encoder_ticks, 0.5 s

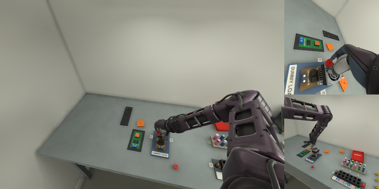R joints 79 62 -131 99 6 -21 90, 448 -288 109, 0 -1 -100, 96 27 0, 11, tips 12 22 104, 12 55 106, 6 37 55, -8 35 50, -18 34 45. Torso joints 878. Base. Camera 128 -39 757, 69 -30 -66, -41 -91 0
2946,2758,555,3177,2111,1812,3076,11,12,22,104,12,55,106,6,37,55,-8,35,50,-18,34,45,878,0,0,2048

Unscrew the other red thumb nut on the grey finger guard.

2923,2664,598,2848,1798,2508,2841,0,13,29,103,14,48,104,6,37,54,-8,34,50,-18,35,44,879,0,0,2048
